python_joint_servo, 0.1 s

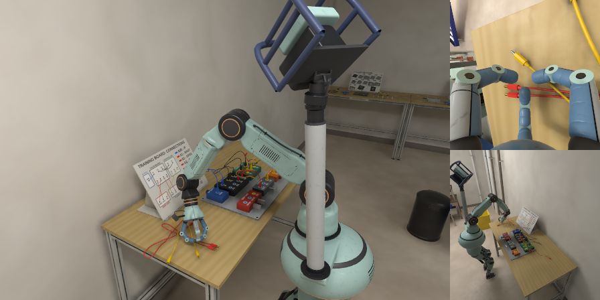R joints -12 45 98 31 58 30, 383 202 857, -44 37 -82, 62 -53 -57, 22, tips 0 -20 133, 17 10 132, -16 9 133. Torso joints 290. Base. Camera -203 926 1661, 48 -78 -39, -85 -53 0
arm.servo_j([-0.206, 0.780, 1.711, 0.536, 1.005, 0.518])
arm.gripper.move(0.022)
arm.move_thumb(0.000, -0.020, 0.133)
arm.move_index(0.017, 0.010, 0.132)
arm.move_middle(-0.016, 0.009, 0.133)
torso.move(0.290)
base.move(0.000, 0.000, 0.000)

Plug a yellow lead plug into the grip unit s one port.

arm.servo_j([-0.226, 0.781, 1.730, 0.551, 0.981, 0.518])
arm.move_thumb(0.000, -0.019, 0.132)
arm.move_index(0.016, 0.010, 0.133)
arm.move_middle(-0.016, 0.010, 0.133)
